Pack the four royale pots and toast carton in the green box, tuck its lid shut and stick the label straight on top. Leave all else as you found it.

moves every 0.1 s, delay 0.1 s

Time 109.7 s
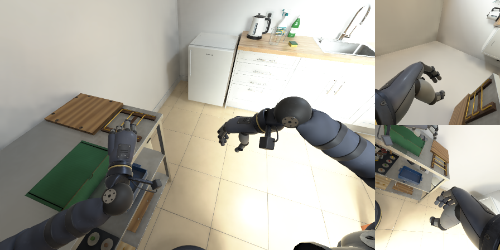C546 R538610331499600500419499558035t515522624i521571625m504572625r488573621l473574609e623587280 L449602339459543580473579444029t515475624i523431625m506431625r490460566l479461559e390614250 E491546

R499500500 L498500500 B496500478
B498500486
R498500500 B499500493
L499501500 B498500496
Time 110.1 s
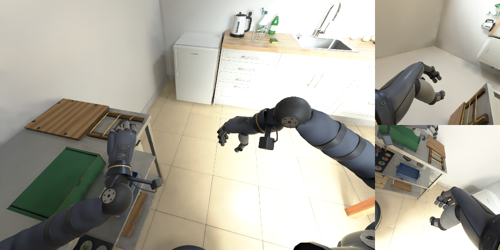C546 R538610331499600500419499559035t515522624i521571625m504572625r488573621l473574609e623587280 L448602339459543580473579444029t515475624i523431625m506431625r490460566l479461559e390613249 E491546

B493500493
B488501488
B483501482
B478501478
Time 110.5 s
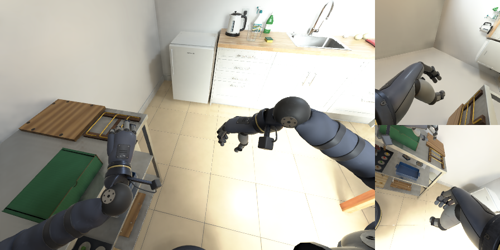C546 R538610331500600500419500559035t515522624i521571625m504572625r488573621l473574609e624588279 L448603338459543580473579444029t515475624i523431625m506431625r490460566l479461559e390613248 E491546

B473501474
R500499499 B468501469
L500499499 B464501464
R501499498 L501499498 B459502459
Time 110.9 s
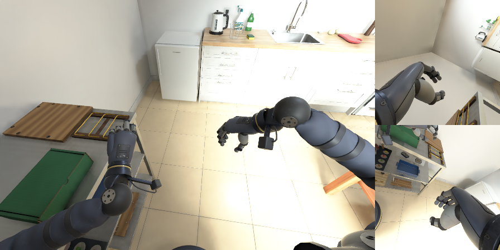C546 R538610331500600500419500558035t515522624i521571625m504572625r488573621l473574609e623588279 L448603339459543580473579444029t515475624i523431625m506431625r490460566l479461559e390613248 E491546

B455502453
B451502449
L500499499 B447503445
B444503441
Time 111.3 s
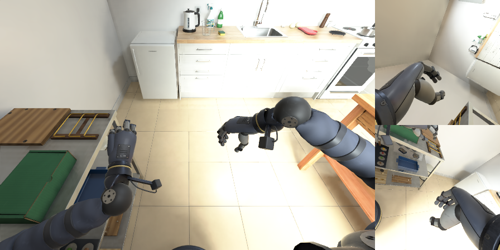C546 R538610331500600500419500558035t515522624i521571625m504572625r488573621l473574609e623587279 L448603339459543580473579444029t515475624i523431625m506431625r490460566l479461559e390614249 E491546

L500499499 B441504439
B438504435
B436504433
R500499498 B434504431
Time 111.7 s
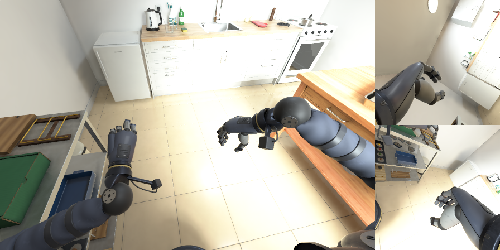C546 R538610331500600500419500558035t515522624i521571625m504572625r488573621l473574609e623587279 L448603339459543580473579444029t515475624i523431625m506431625r490460566l479461559e390614249 E491546

B431505428
B430505426
L500499498 B429505426
B428505426
